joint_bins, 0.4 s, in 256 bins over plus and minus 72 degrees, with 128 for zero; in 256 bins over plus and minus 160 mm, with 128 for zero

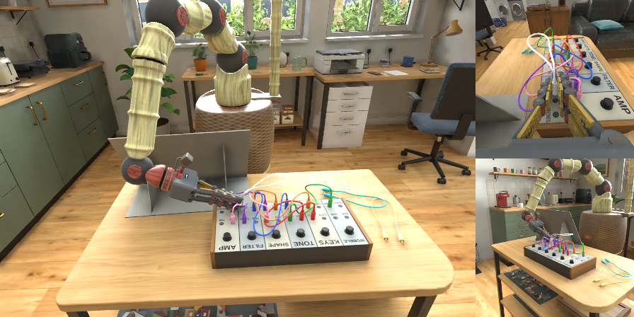R joints 26 48 30 76 57 78 24, 586 -15 104, 0 91 -41, 100 -1 -1, 11. Torso joints 246. Base. Camera 1210 -8 576, -88 1 -48, 3 100 -4

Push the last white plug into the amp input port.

128 128 128 128 128 128 128 14 128 128 128 128
